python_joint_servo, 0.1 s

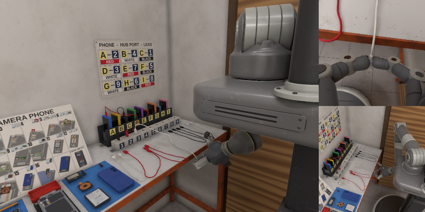R joints 65 89 -1 128 -22 -87 77, 352 -170 754, 78 -1 -62, 4 -100 6, 2, tips 0 -15 156, 30 123 158, 0 10 159, -30 121 160. Torso joints 909. Base. Camera -108 535 1267, 68 -68 -27, -72 -70 -4
arm.servo_j([1.128, 1.547, -0.009, 2.238, -0.387, -1.519, 1.343])
arm.gripper.move(0.002)
arm.move_thumb(0.000, -0.015, 0.156)
arm.move_index(0.030, 0.123, 0.158)
arm.move_middle(0.000, 0.010, 0.159)
arm.move_ring(-0.030, 0.121, 0.160)
torso.move(0.909)
base.move(0.000, 0.000, 0.000)

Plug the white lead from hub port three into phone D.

arm.servo_j([1.134, 1.625, -0.009, 2.145, -0.406, -1.511, 1.345])
arm.gripper.move(0.000)
arm.move_thumb(0.000, -0.004, 0.150)
arm.move_index(0.030, 0.125, 0.156)
arm.move_middle(0.000, -0.010, 0.147)
